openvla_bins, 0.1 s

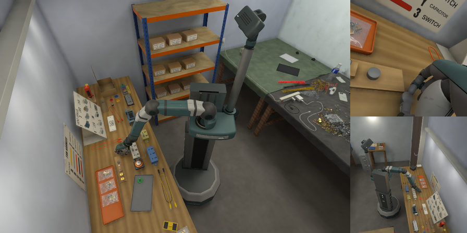R -430 309 1480, -2 76 65, -99 -12 11, 7, tips 18 31 106, 18 62 108, 6 44 66. Base. Camera 1311, 0 -67 -75

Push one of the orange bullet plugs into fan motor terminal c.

128 126 126 128 128 128 15 128 128 128 128 128 128 128 128 128 128 128 128
